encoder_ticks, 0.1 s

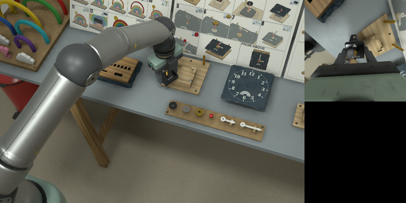R joints 32 51 17 77 -17 55 -71, 622 -230 74, 0 0 -100, 86 -50 0, 55. Torso joints 514. Camera -97 -570 1150, 47 27 -84, 37 -93 -9
2410,2627,2244,2923,1858,2670,1244,55,514

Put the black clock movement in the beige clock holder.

2397,2639,2220,2892,1881,2682,1325,45,514
